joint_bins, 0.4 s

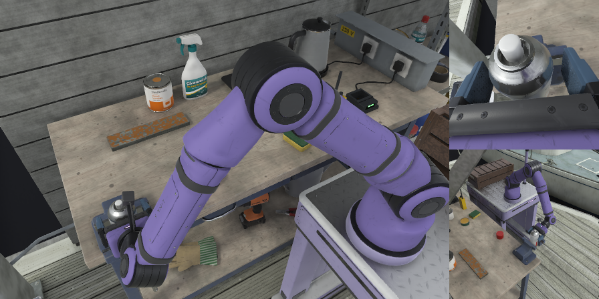R joints 19 44 10 106 -93 73 -33, 820 -368 1065, 0 -94 -34, -100 0 -1, 94. Camera 831 146 1737, -35 -62 -70, -87 49 0

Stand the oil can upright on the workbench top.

128 128 128 127 128 128 127 146
